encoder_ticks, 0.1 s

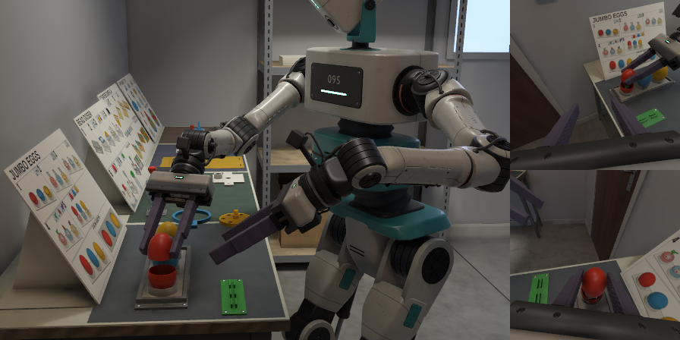R joints 60 -9 -51 52 -143 49 3, 682 165 898, 56 53 -63, 69 -73 0, 51. L joints 54 60 -43 72 -73 57 -48, 648 368 967, 61 -55 -58, -67 -75 0, 72. Torso joints 342. Base. Camera 1081 1181 1325, -50 -83 -24, -86 51 1
2730,1944,1469,2640,424,2610,2078,51,2661,2733,1563,2862,1217,2697,1499,72,342,0,0,2048

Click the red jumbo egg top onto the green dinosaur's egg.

2713,1940,1461,2617,420,2572,2068,47,2661,2733,1563,2862,1217,2697,1499,72,342,0,0,2048
